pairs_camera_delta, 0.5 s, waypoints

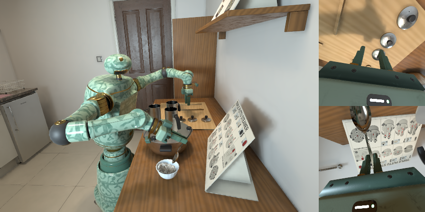R 104 143 731, 90 43 12, 3 -33 94, 10. L 221 -24 1352, 6 94 33, 21 31 -93, 40. Base. Camera 1388, -6 -94 -33

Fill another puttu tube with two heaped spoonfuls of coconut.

R: position x=-1 y=+39 z=+7 rotation rx=-0.1 ry=-0.9 rz=-0.5 grip=-10 | L: position x=+0 y=+0 z=+0 rotation rx=-0.1 ry=-0.1 rz=+0.1 | base forward=+0 left=+1 turn_left=+0.0
